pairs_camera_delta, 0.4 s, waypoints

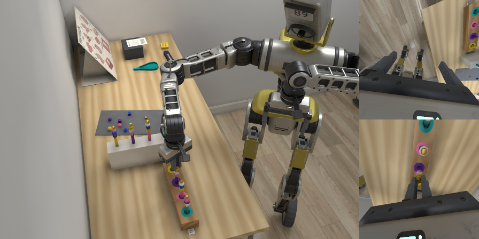R -12 166 1213, 3 72 69, -79 44 -42, 12. L 333 25 1082, 2 72 69, -96 -18 21, 110. Base. Camera 1113, -2 -72 -69

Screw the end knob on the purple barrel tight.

R: rotation rx=+0.3 ry=+12.3 rz=+11.7 grip=-4 | L: position x=+0 y=+0 z=+0 | base forward=+0 left=+0 turn_left=+0.0
